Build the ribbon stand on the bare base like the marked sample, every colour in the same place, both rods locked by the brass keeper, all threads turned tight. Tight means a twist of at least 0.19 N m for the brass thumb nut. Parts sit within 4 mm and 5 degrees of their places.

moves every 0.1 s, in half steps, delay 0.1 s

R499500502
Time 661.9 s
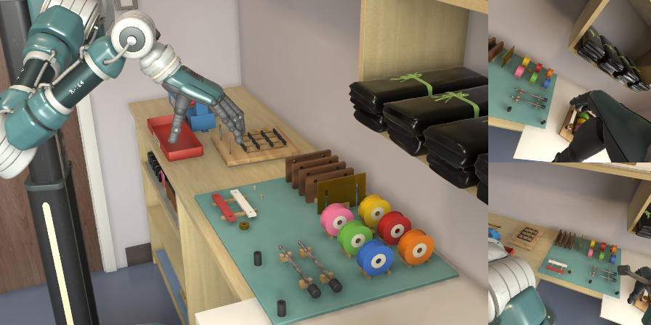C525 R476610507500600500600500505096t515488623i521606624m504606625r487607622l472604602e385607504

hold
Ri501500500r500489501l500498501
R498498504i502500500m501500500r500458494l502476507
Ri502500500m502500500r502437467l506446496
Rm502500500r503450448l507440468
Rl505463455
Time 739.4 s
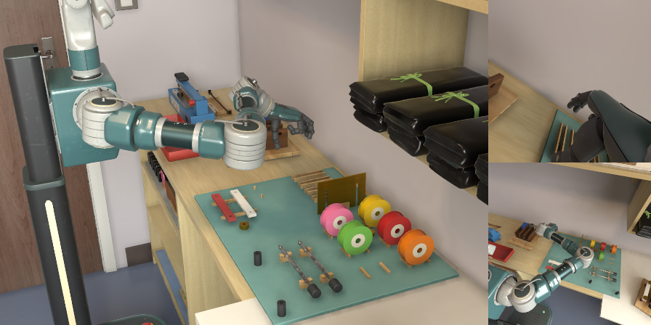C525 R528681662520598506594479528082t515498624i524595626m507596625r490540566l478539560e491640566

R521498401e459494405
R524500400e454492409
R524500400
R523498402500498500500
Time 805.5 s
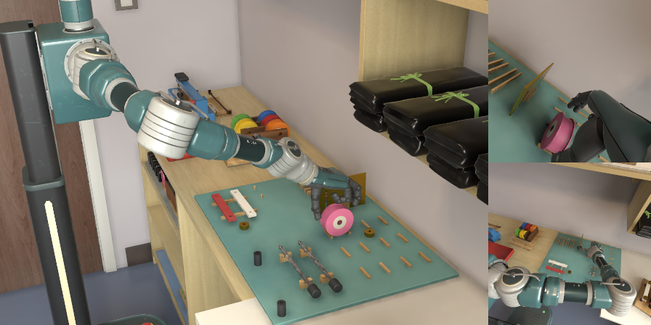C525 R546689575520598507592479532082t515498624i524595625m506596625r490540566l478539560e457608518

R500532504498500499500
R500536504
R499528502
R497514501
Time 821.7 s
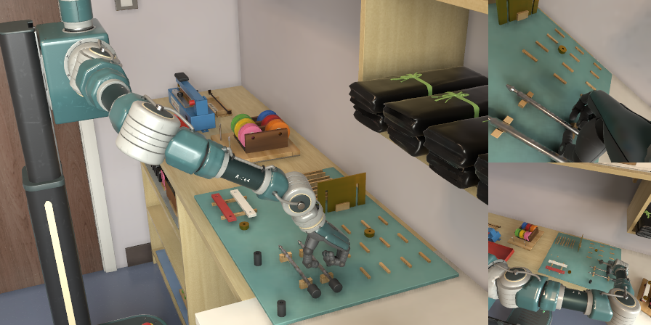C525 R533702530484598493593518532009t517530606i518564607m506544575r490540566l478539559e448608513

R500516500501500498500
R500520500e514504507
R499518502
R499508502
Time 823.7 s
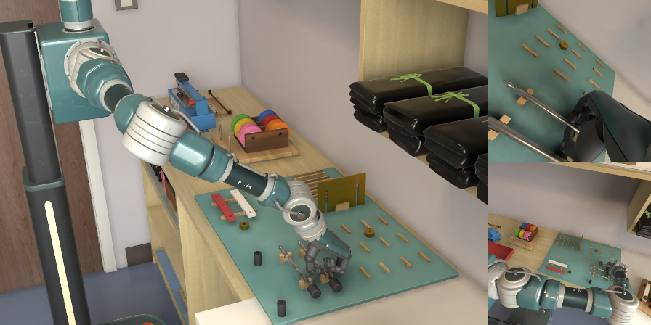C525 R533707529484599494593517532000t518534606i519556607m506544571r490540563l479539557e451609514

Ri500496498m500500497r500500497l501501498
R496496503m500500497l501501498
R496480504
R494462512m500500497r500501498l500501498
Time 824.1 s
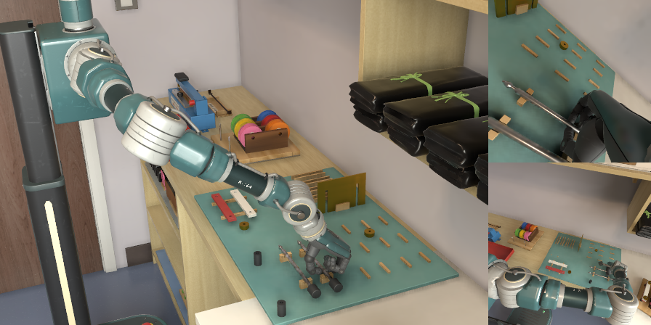C525 R533707529484599494593517532000t518535606i519555608m506544567r490540560l479540554e451609514

R485462542
R477474576500502500500
R472486596m500501499r500502499
R470492604498502499500
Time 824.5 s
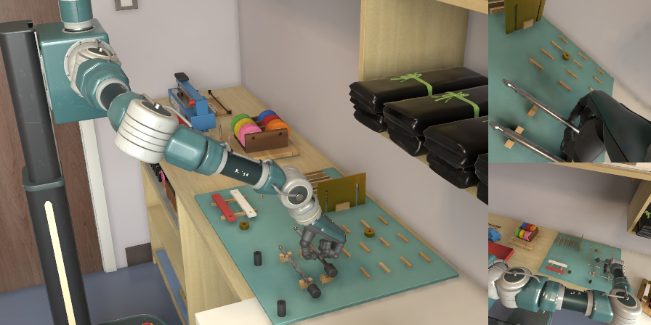C525 R531700538484599494593517532000t518535606i519555608m506544565r490541558l479541552e448607513

R469494605
R469494605500504500500
R467494604
R467496604e535506520
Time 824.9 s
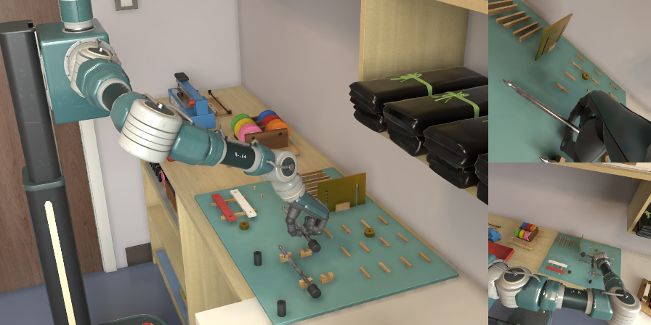C525 R525699560485599494594517530000t518535606i519555608m506545564r490542557l479541552e450608514

R471496606500502500500
R477494607498504499500
R480496606
R486494607500502500500
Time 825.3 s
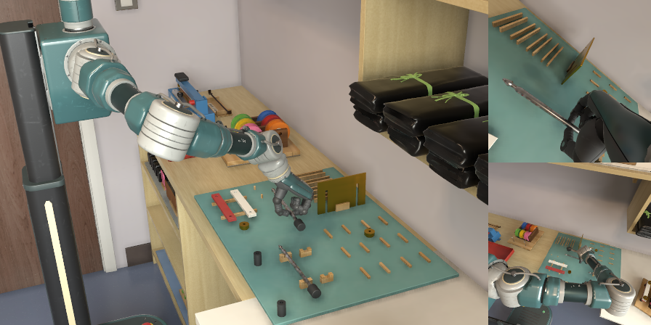C525 R519699583485599493594517528000t518535606i519555608m506545564r490542557l479541552e459610519

R497494608500504500500
R504494607
R513494607500502500500e563518575
R516494605498502499500e561516583
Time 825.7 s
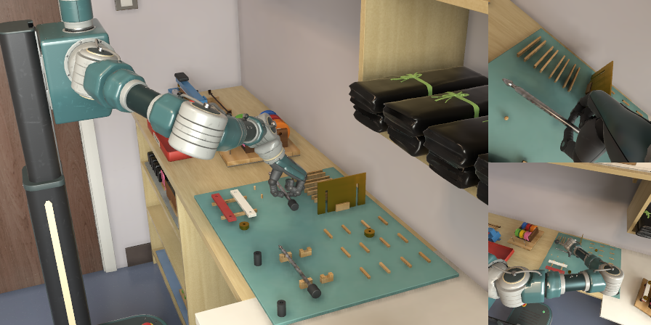C525 R518698607484599494595517526000t518535606i519555608m506545564r490542557l479541552e472616532

R521494605498502499500e557514587
R523494606500502500500e550514591
R524494604500502500500e544512594
R524492604501502498500
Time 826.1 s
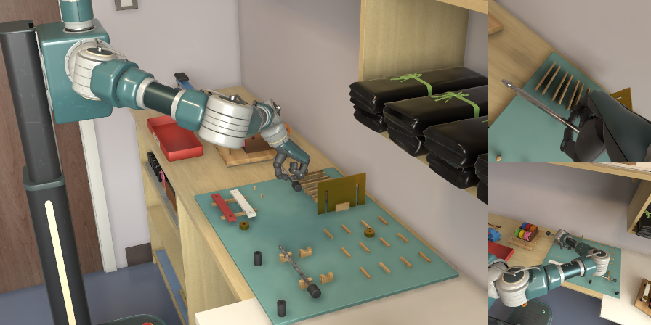C525 R523697630484598493595518525000t518535606i519555608m506545564r490542557l479541552e484619551

R525492605499502497500
R524494604
R517494594501502498500
R510494581501502498500
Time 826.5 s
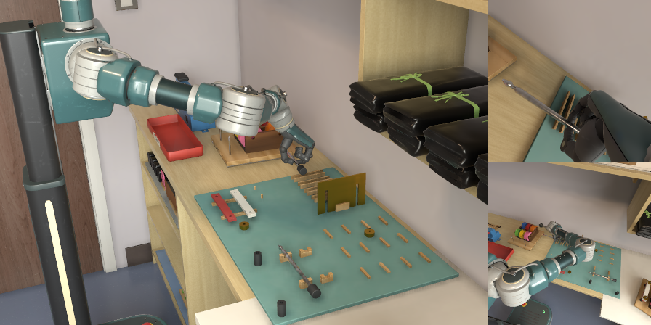C525 R529696653484598493596517523000t518535606i519555608m506545564r490542557l479541552e491622573

R502496562e506500564
R496498543
R495498522
hold
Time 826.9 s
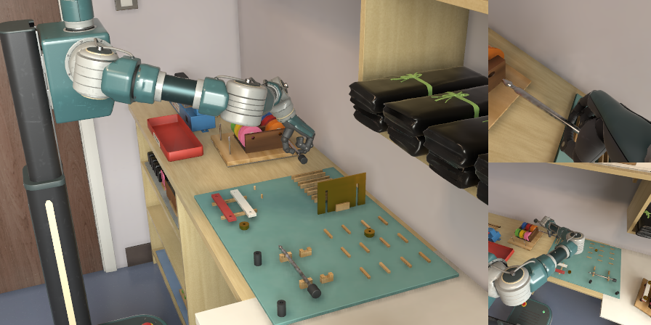C525 R530696667484598493596517522000t518535606i519555608m506545564r490542557l479541552e492622586

R497498501
R497498501500502500500
hold
hold
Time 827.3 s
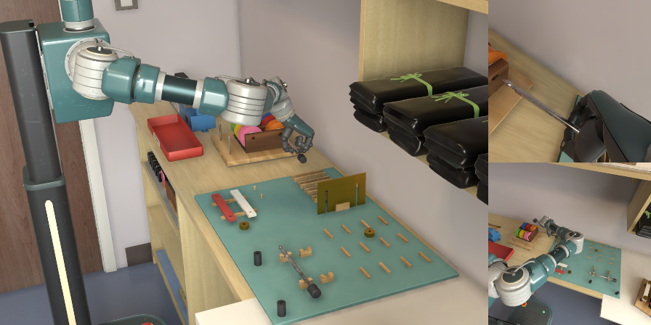C525 R530696668484599493596517522000t518535606i519555608m506545564r490542557l479541552e492623587

R496500503500498500500
R498500504
R497500505500496500500
R497500505
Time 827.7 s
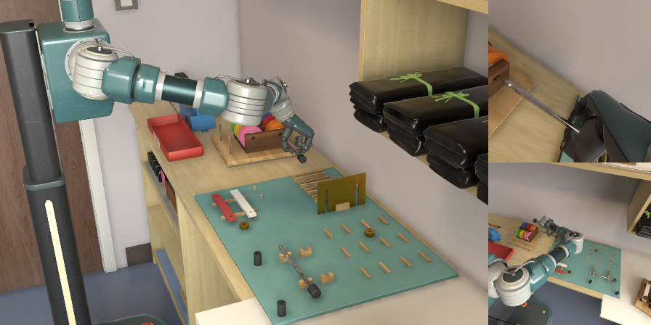C525 R530696668484598493596517522000t518535606i519555608m506545564r490542557l479541552e492623587

R496500507
R496498507
R495498509
R495498509
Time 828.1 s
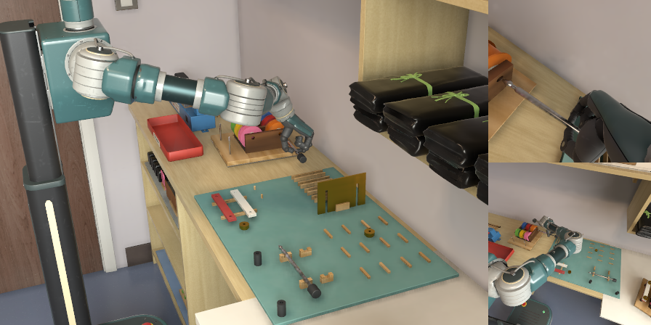C525 R530696669484598493596517524000t518535606i519555608m506545564r490542557l479541552e492623588

R495498511
R495498511
R495498509
R496498507
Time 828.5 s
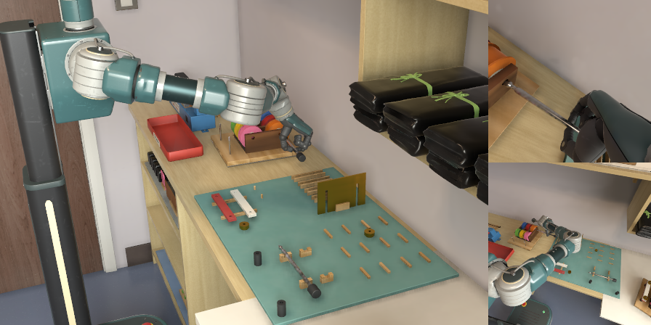C525 R529696671484598493596517524000t518535606i519555608m506545564r490542557l479541552e492623590

R496498504
R496498503
hold
hold
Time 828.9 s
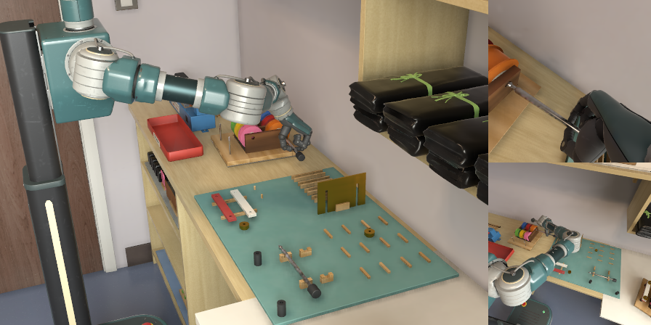C525 R529696672484598493596517524000t518535606i519555608m506545564r490542557l479541552e492623591

hold
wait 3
R494498512
R491498527
R489500535
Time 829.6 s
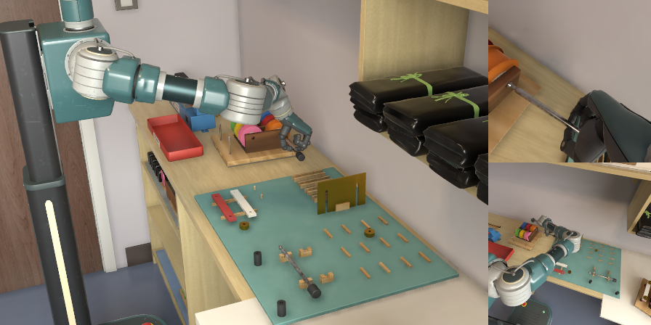C525 R529696673484598493596517524000t518535606i519555608m506545564r490542557l479541552e492623592

R489498535
R487498534
R487498534
R489498535e495500536
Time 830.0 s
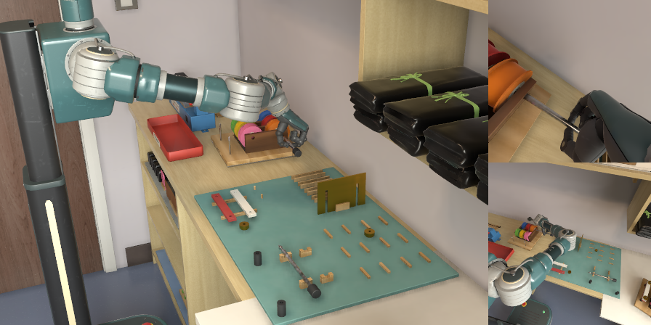C525 R527696679484598493596517524000t517535606i519555608m506545564r490542557l479541552e491624599

R489498535e495496536
R489498535501498498500
R487498534
R487500534
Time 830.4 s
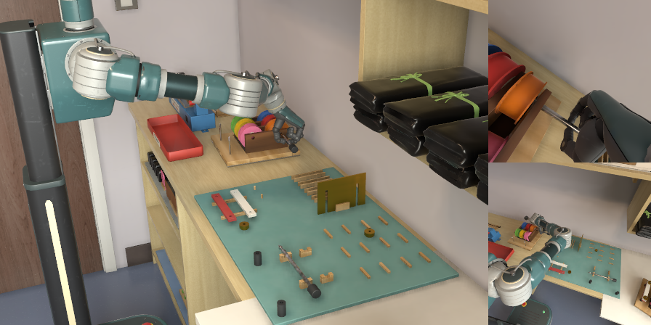C525 R525696688484599493596517524000t517535606i519555608m506545564r490542557l479541552e490624605

R490498533
R488498532
R490498529
R494498517
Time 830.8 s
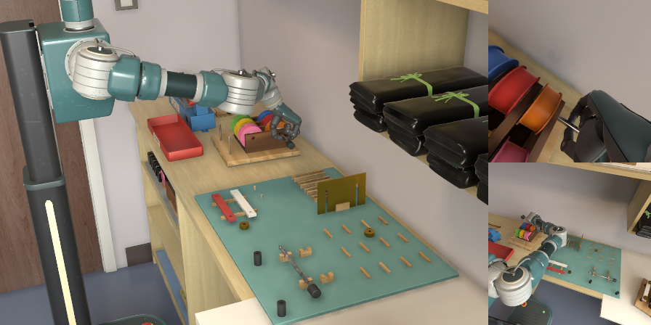C525 R523696695485599493595517525000t517535606i519555608m506545564r490542557l479541552e488625612

hold
hold
hold
R497500501
